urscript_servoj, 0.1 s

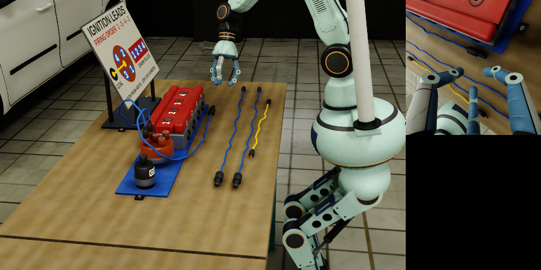R joints 18 8 118 36 54 59, 384 -13 110, 7 42 -90, -16 -89 -43, 42, tips 0 -29 147, 25 14 147, -25 15 147. Torso joints 211. Base. Camera 130 1872 770, 16 -89 -42, -99 -16 -3
servoj([0.3059, 0.1453, 2.0543, 0.6196, 0.9409, 1.0331])
rq_move(180)
set_thumb([0.000, -0.029, 0.147])
set_index([0.025, 0.014, 0.147])
set_middle([-0.025, 0.015, 0.147])
set_torso([0.211])
set_base([0.000, 0.000, 0.0000])

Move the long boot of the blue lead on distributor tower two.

servoj([0.3844, 0.1716, 2.1279, 0.8548, 0.9372, 0.8942])
set_middle([-0.025, 0.014, 0.147])
